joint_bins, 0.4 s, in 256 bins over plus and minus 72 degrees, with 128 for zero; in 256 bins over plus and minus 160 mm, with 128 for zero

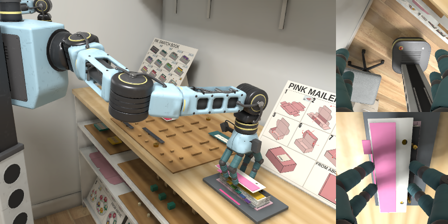R joints 105 129 -105 84 81 -86 -8, 127 -696 69, 0 0 -100, 82 -57 0, 45, tips 19 -31 130, 19 30 131, -19 31 131, -19 -30 131. L joints 108 60 -93 115 -76 97 -34, 416 222 237, 0 0 -100, 0 -100 0, 112, tips 19 66 131, 19 -66 131, -19 -66 131, -19 66 131. Torso joints 675. Base. Camera -647 -794 538, 86 35 -36, 39 -92 4

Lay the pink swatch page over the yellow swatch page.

129 123 126 120 129 129 126 68 128 128 128 128 128 128 128 128 128 128 128 128 128 128 128 128 128 128 128 255 128 128 128 128 128 128 128 128 128 128 128 128 128 128 128 128
